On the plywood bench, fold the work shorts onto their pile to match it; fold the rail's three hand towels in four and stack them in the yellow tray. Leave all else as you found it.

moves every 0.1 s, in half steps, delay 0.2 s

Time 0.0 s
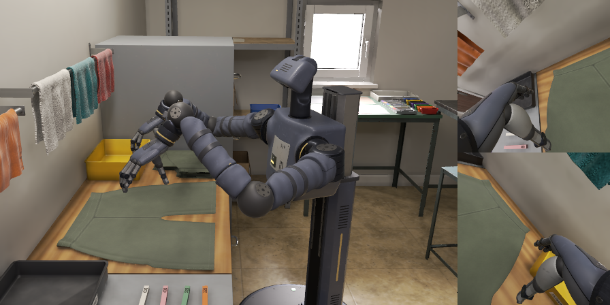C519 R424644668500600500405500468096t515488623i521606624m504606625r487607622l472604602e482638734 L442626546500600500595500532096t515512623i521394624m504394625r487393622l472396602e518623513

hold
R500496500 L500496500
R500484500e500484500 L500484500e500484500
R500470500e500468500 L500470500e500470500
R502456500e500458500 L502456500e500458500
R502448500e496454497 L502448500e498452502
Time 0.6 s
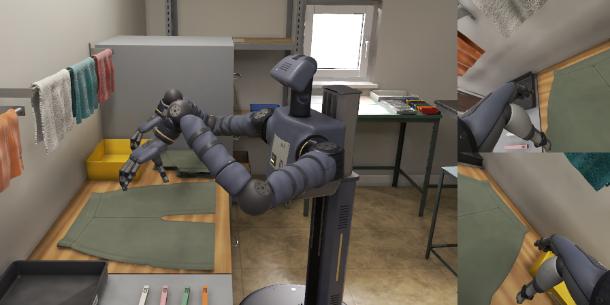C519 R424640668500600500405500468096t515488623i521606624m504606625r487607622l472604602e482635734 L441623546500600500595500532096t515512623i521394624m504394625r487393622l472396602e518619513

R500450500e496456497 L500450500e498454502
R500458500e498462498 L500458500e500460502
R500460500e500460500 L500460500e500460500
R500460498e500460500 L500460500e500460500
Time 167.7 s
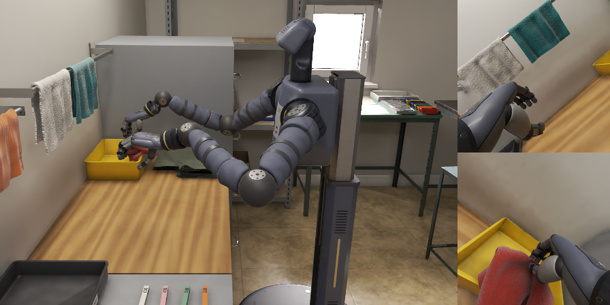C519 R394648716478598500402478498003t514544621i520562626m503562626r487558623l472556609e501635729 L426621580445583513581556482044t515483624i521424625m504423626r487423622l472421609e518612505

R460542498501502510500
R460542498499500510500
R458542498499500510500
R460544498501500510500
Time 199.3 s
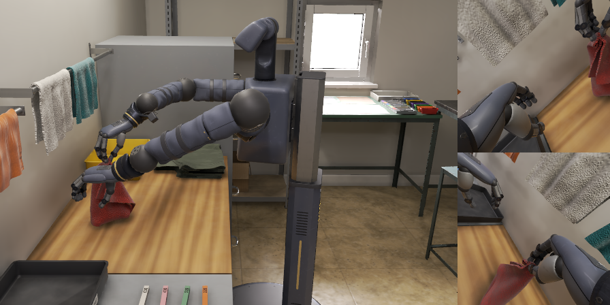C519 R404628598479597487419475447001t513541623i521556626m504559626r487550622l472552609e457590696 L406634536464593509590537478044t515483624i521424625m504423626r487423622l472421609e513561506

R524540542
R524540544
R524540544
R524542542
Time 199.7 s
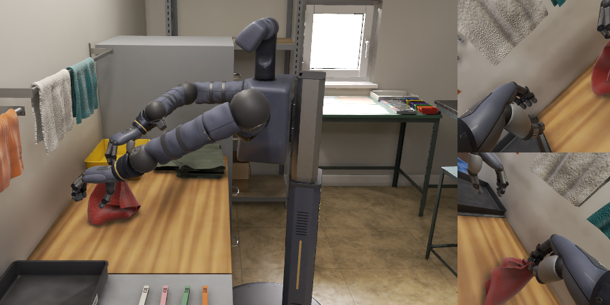C519 R410637607479597487419475447001t513541623i521556626m504559626r487550622l472552609e458595706 L406634536464593509590537478044t515483624i521424625m504423626r487423622l472421609e513562506

R524542542
R526542542
R525542540
R525542540
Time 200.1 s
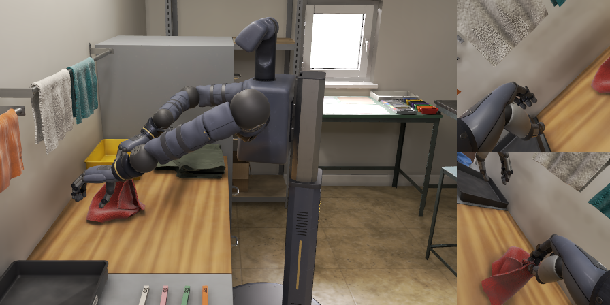C519 R414645615479597487419475447001t513541623i521556626m504559626r487550622l472552609e460600713 L406634536464593509590537478044t515483624i521424625m504423626r487423622l472421609e513562506

R525542540
R525542540
R525544540
R525544540 L500500502500498498500
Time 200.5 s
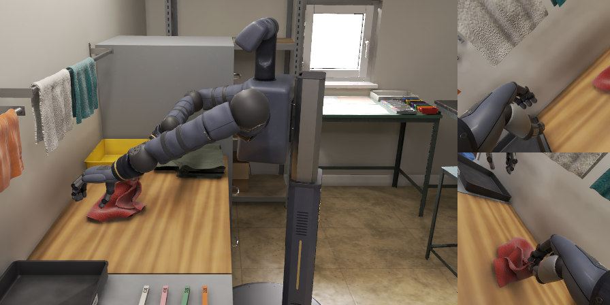C519 R420655624479597487419475447001t513541623i521556626m504559626r487550622l472552609e465608724 L406634536464593509590537478044t515483624i521424625m504423626r487423622l472421609e513562506

R522542542e525520538 L499500506498496498500
R522542542e525518536 L500506516499494496500
R525544540e527522536 L500510528499494494500
R525544540 L498516540499492494500
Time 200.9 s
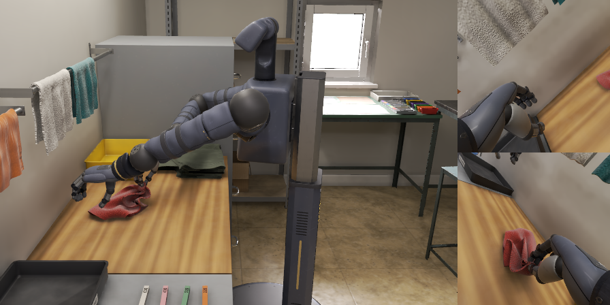C519 R425665633479597487419475447001t513541623i521556626m504559626r487550622l472552609e471613732 L406635537465593508591536480044t515483624i521424625m504423626r487423622l472421609e512562505

R523540540 L499518548499492494500e486548486
R518534533 L498514544499494496500e481544489
R515524522 L499512532498496498500
R509514511 L499508518
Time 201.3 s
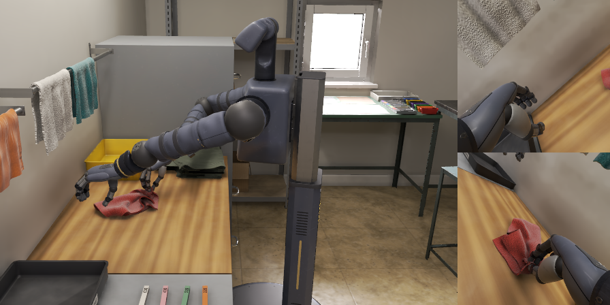C519 R430673641479597487419475447001t513541623i521556626m504559626r487550622l472552609e477618739 L406638546469595505594531484044t515483624i521424625m504423626r487423622l472421609e509570503

hold
hold
hold
hold
R500502502 L506502513500502498500
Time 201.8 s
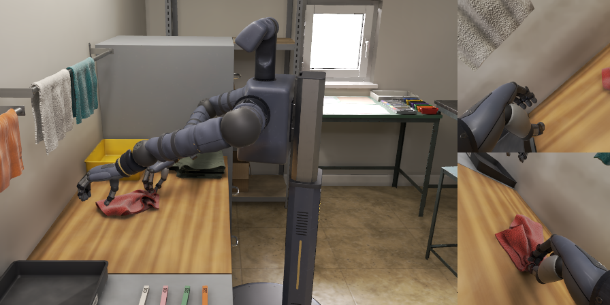C519 R431675642479597487419475447002t513541623i521556626m504559626r487550622l472552609e478619740 L406639548469595505594531485044t515483624i521424625m504423626r487423622l472421609e507572503

L510506528501506496500m500501500
L516510547501512494500
L520514557501514492500t500499500i500501500r500501500l500501500
L521516564501516492500
L521518564501516492500m500501500
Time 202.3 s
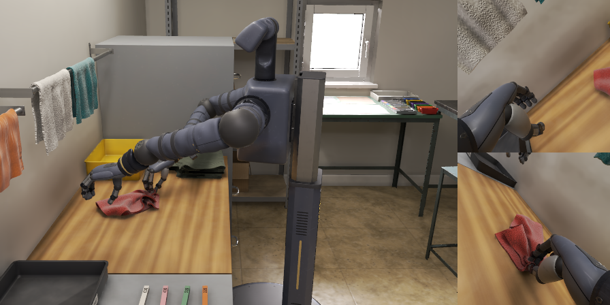C519 R431675643479597487419475447002t513541623i521556626m504559626r487550622l472552609e478619740 L408641555473596507594528480044t515483624i521424625m504424626r487423622l472421609e505573503

L522518562501516492500r500501500
L522520562501516492500t500499500r500501500l500501500
L524520562501516492500i500501500
L522520562501516492500r500501500
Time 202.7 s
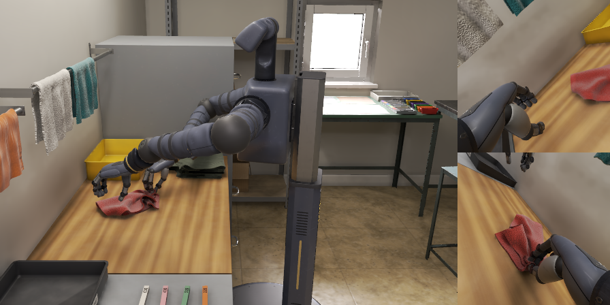C519 R431675643479597487419476447002t513541623i521556626m504559626r487550622l472552609e478619740 L413644569479597510592523469042t515482624i521425625m504425625r487424622l472422609e500578503

L522520562501516492500t500495499i500503499m500502499
L522524562501514492500t500499500i500501500m500501500r500501500l500501500
L522524560501514492500t500495500i500502500m500502500
L522524560501516492500t500501500i500500501m500500501
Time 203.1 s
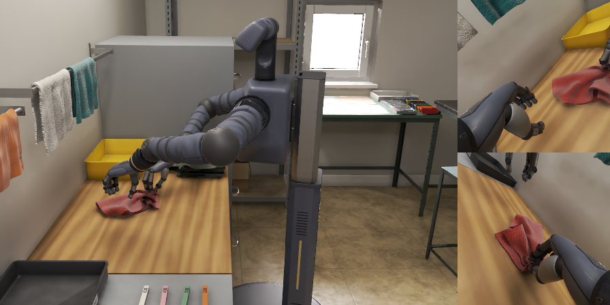C519 R431675643479597487419475447002t513541623i521556626m504559626r487550622l472552609e478619740 L418649582487598513589518459038t515479624i521427625m504426625r488425622l472423609e493588503

L524524562501516492500
L523524564499514494500
L525524568499514494500m500500499
L526524570497514494500
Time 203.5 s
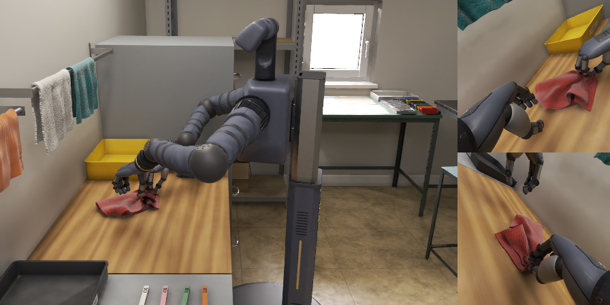C519 R431675643479597487419476447002t513541623i521556626m504559626r487550622l472552609e478619740 L424654595494599515585513449038t515479624i521427626m504426626r488426622l472424609e485600506

L525526568497512495500
L523530564497512495500
L521534553499512494500
L516538543499512494500
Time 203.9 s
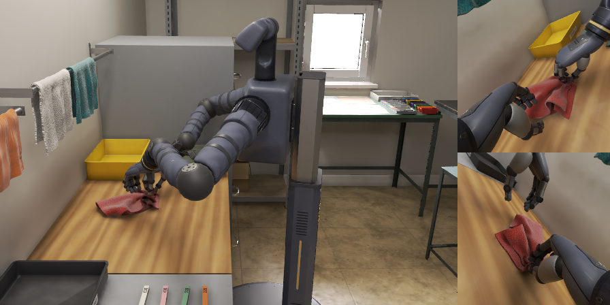C519 R431675643479597487419476447002t513541623i521556626m504559626r487550622l472552609e478619740 L429660609499599513580508441038t515480624i521427626m504426625r488426622l472424609e477615514

L510546528498508498500e487528520
L508554515
L505552507500502500500
L504542503
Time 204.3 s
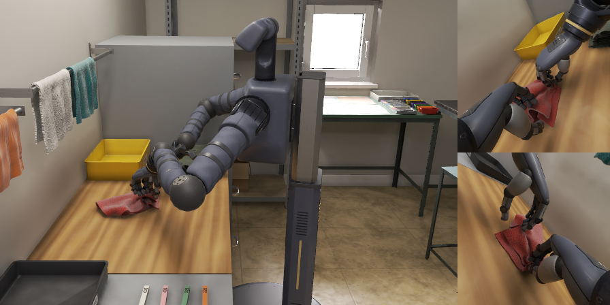C519 R431675643479597487419476447002t513541623i521556626m504559626r487550622l472552609e478619740 L432669617503599511576505435038t515480624i521427626m504426625r488426622l472424609e474622519

L500522500
L502508500m500500501
hold
hold
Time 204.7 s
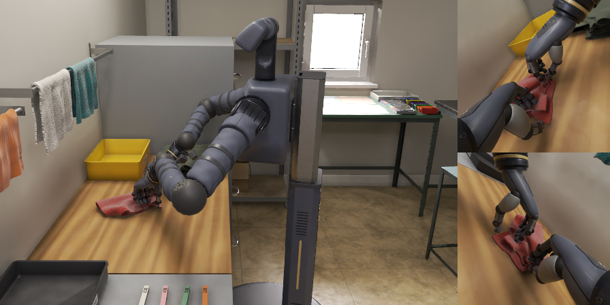C519 R431675643479597487419475447002t513541623i521556626m504559626r487550622l472552609e478619740 L433676618503599512575505434038t515480624i521427626m504427625r488426622l472424609e475625520

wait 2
L500504500r500501500
Lm501499501
hold
L500506500i500499499
Lm500498500
L502504500
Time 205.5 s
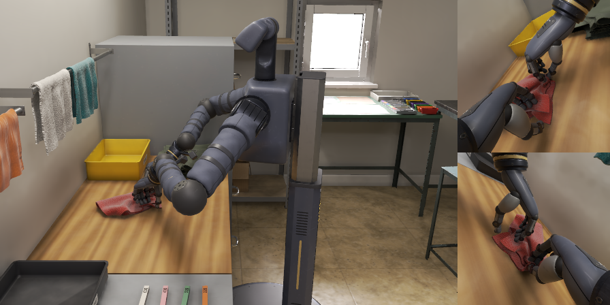C519 R431675643479597487419475447002t513541623i521556626m504559626r487550622l472552609e478619740 L433676618502599512575506434037t515480624i521427626m504428625r488426622l472424609e475625520

Lm500497501
Lt500498501i500502501m500501501r500502500l500503500
Lt501491499i500504500m500501500r500505500l501505500
L500506500t501480495i500510498m500505499l501505500
Lt502474492i500514497m500508498r500506500l500505500
L502504498m500507499r500505500l500504500
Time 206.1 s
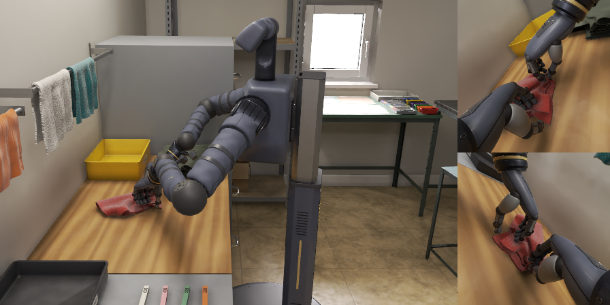C519 R431675643479597487419475447002t513541623i521556626m504559626r487550622l472552609e478619740 L433676618502599512575506434031t516474624i521429625m504428625r488429622l472427609e475625520

Li500508498m500506499r500505500l500505500
L502506498t500494499m500505500r500505500l500505500
Lt500496500i499506499
Lt500493498i499508498m500505500r500504500l500503500
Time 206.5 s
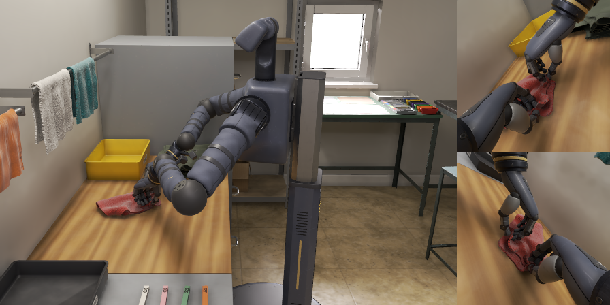C519 R431675643479597487419475447002t513541623i521556626m504559626r487550622l472552609e479619740 L433676618502599512575506434006t517457619i521437624m504435623r488434622l473433609e475625520

Lt501490496i499510497m500506499r500504500l500503500
Lt501489496i500511497m500506499r500504500l500503500
Lt501487495i500512497m500506499
Lt501486494m500506498r500503500l500502500
Lt501485493i499513496m500507498r500504500l500502500
Li499514495l500503500
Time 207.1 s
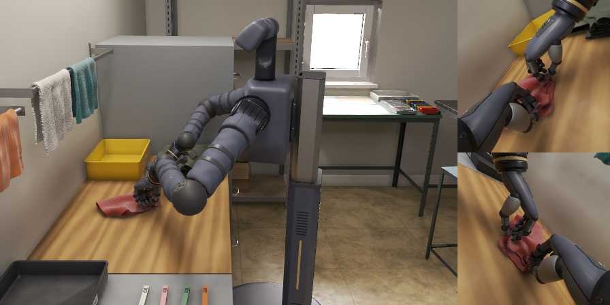C519 R431675643479597487419475447002t513541623i521556626m504559626r487550622l472552609e478619740 L433676619502599512575506434002t517456621i521438625m504440624r488440622l472440609e475625520

Lt501484493m500507498
Lr500502500
Lr500502500
Li499515495r500503499l500501500
Lm501507498
Lt502483493
L501504496t502483492r500502500
Li500516495m500507498r500502500l500501500
L502506498
Lt502482492m500508497r500503500
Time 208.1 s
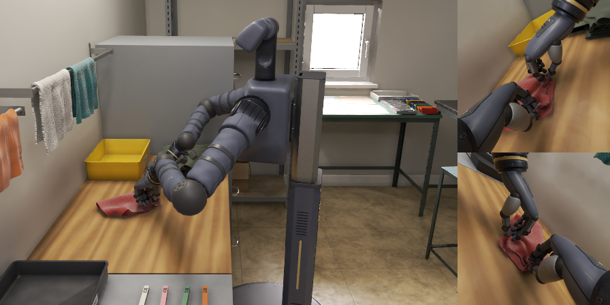C519 R431675643479597487419475447002t513541623i521556626m504559626r487550622l472552609e478619740 L433676618502599512575506434001t517456621i520438625m504441625r487443622l472443609e475625520

Li499516494l500501500
Lt501481491
Li499517494m500508497l500501500
Lr500502499
R500500500 L501506496
R498490500 L499496494500496500500t501480491m501508497r500502499l500501500
R496478499 L497484490
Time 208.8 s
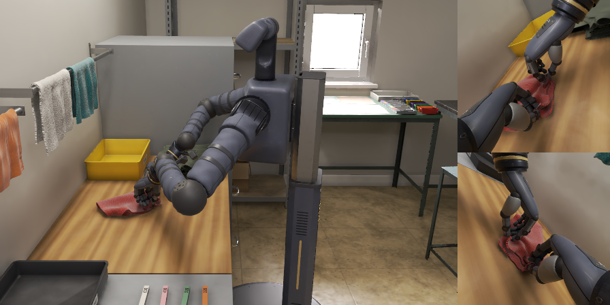C519 R431675643479597487419475447002t513541623i521556626m504559626r487550622l472552609e478619740 L433676619502599512575506434001t517457622i521439626m504442625r487445622l472445609e475625520

R494462497 L496466485499494504500r500502500
R494452497 L492450483499492508500t501480490i498518493m500508497l501501500
R492446497500502500500e486464500 L488446482501494508500
R488448496e484460498 L486446484501494506500i499518493
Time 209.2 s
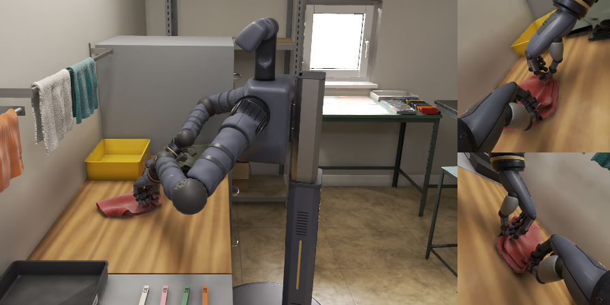C519 R430669642479597487419476447001t513541623i521556626m504559626r487550622l472552609e477615740 L432671616500599512577508437000t517456622i522439626m504444625r487447621l472445609e476622518

R487448492e484462496 L486446484501494504500t502479490
R485448492500502500500e485464494 L484448484501496504500
R485450492 L482448483501496506500r500501500
R483450492500502502500 L482446483501496506500
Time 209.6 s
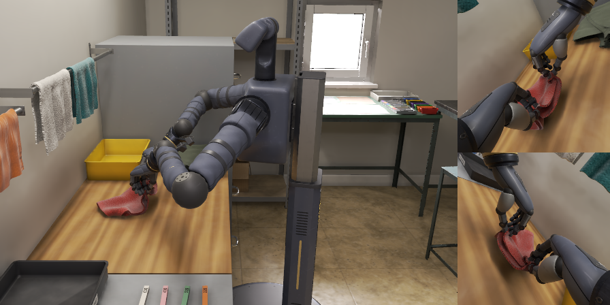C519 R428658641479597487418476448001t513541623i521556626m504559626r487550622l472552609e474607739 L429660613495599513580512441000t517456622i522439626m503444625r487448622l473446609e476616515

R483448492 L484446486501494504500l500501500
R485450492 L484448486501494504500i498519493
R485450490500502500500 L486448486501496506500
R487448490e489466490 L486448484501496506500
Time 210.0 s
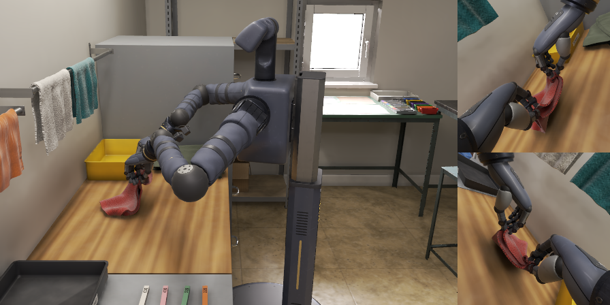C519 R424647639478597487418475449001t513541623i521556626m504559626r487550622l472552609e471600737 L425648610490599514581516444000t517456622i522439626m503444625r487449622l473447609e476610513

R489446490498502502500e491464491 L490446486501496504500
R491446493e493462493 L492446487501496504500
R493448493500502502500 L494446487499496504500
R493446493 L494446487499496504500
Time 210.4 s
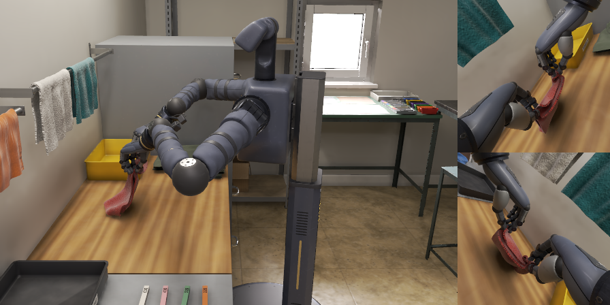C519 R422636637478597486417474451001t513541623i521556626m503559626r487550622l472552609e469593736 L422637607486598514582519446000t516456622i520439626m503444625r487449622l473447609e477605511

R495444493500502500500 L494444487501498504500m501508496
R495444493500504500500 L494444487501498504500
R495444493 L496444487499496504500e498478498
R495444491500502502500 L496444487499496504500
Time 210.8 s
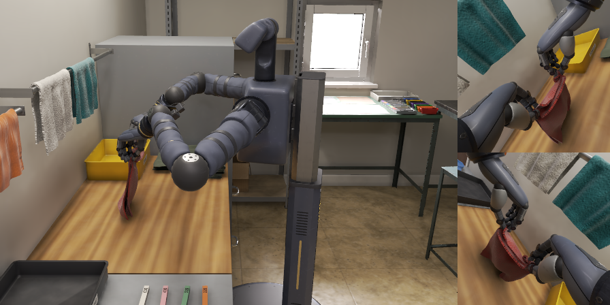C519 R420624635477596486416474452001t513542623i521556626m503559626r487550622l472552609e468586733 L421625604483597515582522448000t516456622i520439626m503444625r487449622l473447609e477602510

R497444492m501490496 L495444489499498504500
R499446494500502500500 L497446490499498504500
R499454496500502500500 L499456492499498504500
R499466496t505524489e501474494 L501468494499498504500
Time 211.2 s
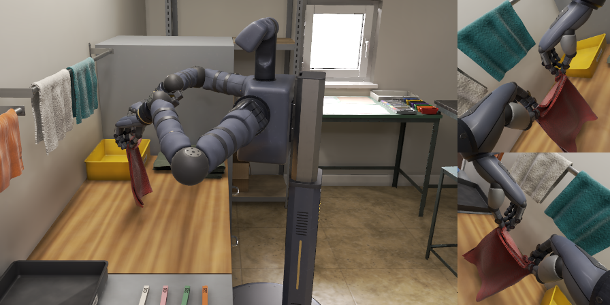C519 R419612634476596486416473453001t513542623i521556626m504558626r487550622l472552609e467580731 L420613602480597514583525450000t516456622i520439626m504444625r487449622l473447609e476599511

R500484498i498483493 L501482496
R500494500
hold
hold
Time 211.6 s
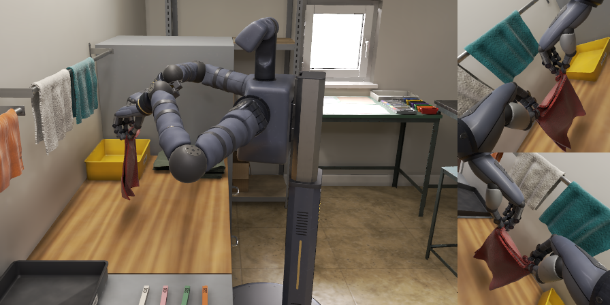C519 R419607633476596487416473454001t513542623i520557626m504558626r487550622l472552609e467576730 L420607600477596514583527451000t516455622i520439626m504444625r487449622l473447609e475598511

Rl500499500
hold
hold
hold
